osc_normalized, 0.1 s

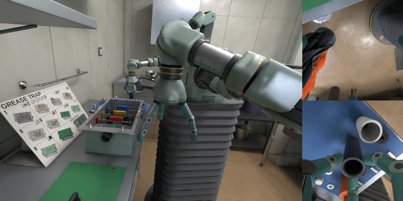R 382 -478 124, 0 0 -100, -100 1 0, 34, tips 0 -25 147, 22 13 147, -21 12 147. L 284 409 277, 0 0 -100, 0 -100 0, 142, tips 0 82 147, 71 -41 147, -71 -41 147. Base. Camera 382 790 492, -13 -94 -32, -99 11 7

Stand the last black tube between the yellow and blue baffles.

[0.000, 0.000, 0.051, 0.000, 0.000, 0.000, 0.78, 0.000, 0.075, -0.049, -0.087, -0.050, -0.074, 0.088, -0.050, -0.078, 0.000, 0.000, 0.000, 0.000, 0.000, 0.000, -1.00, 0.000, 0.000, 0.000, 0.000, 0.000, 0.000, 0.000, 0.000, 0.000, 0.000, 0.000, 0.000]
